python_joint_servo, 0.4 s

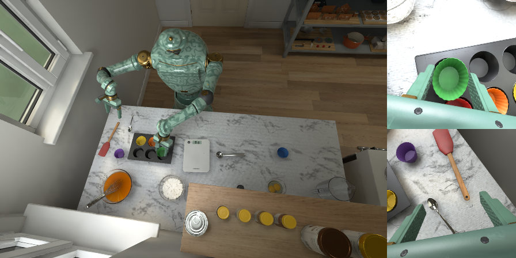R joints 84 71 -42 121 -158 131 12, 517 -392 1013, 47 -17 -86, -36 -93 -1, 91. L joints 114 -1 -98 51 -114 72 11, 723 -43 949, 48 -23 -85, -41 -91 1, 56. Torso joints 202. Base. Camera 1008 290 2055, -38 -12 -92, -12 99 -8
right.servo_j([1.463, 1.236, -0.729, 2.111, -2.754, 2.294, 0.214])
right.gripper.move(0.091)
left.servo_j([1.983, -0.009, -1.703, 0.894, -1.982, 1.259, 0.195])
left.gripper.move(0.056)
torso.move(0.202)
base.move(0.000, 0.000, 0.000)

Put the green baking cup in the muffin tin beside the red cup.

left.servo_j([1.926, -0.023, -1.713, 0.866, -1.999, 1.206, 0.210])
left.gripper.move(0.055)
